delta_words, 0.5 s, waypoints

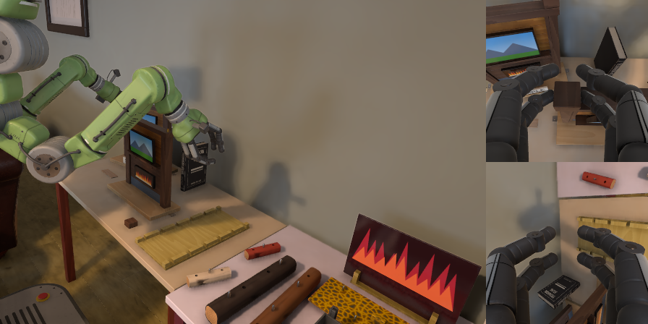R -55 290 831, 56 73 39, -50 67 -55, 24, tips 18 -20 146, 18 20 147, -18 20 147, -18 -20 147. L -431 285 1269, 55 60 58, 73 0 -69, 18, tips 19 17 147, 18 -17 147, -18 -21 148, -18 22 148. Base. Camera 627, 4 35 94, 99 -11 0

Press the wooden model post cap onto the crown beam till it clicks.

R left 1 open 1t500500500i500500500m500500500r500500500 L up 2 tipaway 1 tipright 1 open 3t500503500i500497500m500534481r500463480 B500500500
